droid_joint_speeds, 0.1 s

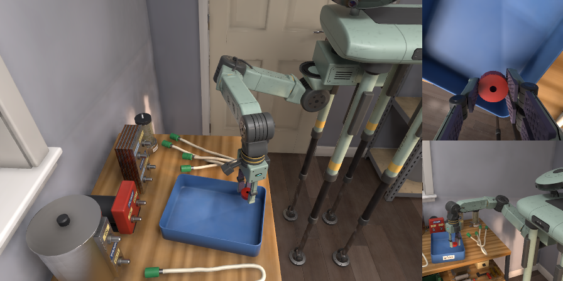R joints -11 111 -84 94 -69 95 84, 480 448 99, 1 0 -100, 38 -92 0, 35. Torso joints 613. Base. Camera 548 996 774, 6 -75 -66, -100 -7 -1

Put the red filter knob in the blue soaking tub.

[0.00, -0.23, -0.28, 0.20, -0.25, -0.30, 0.10, 0.79, 0.001, 0.000, 0.000, 0.00]
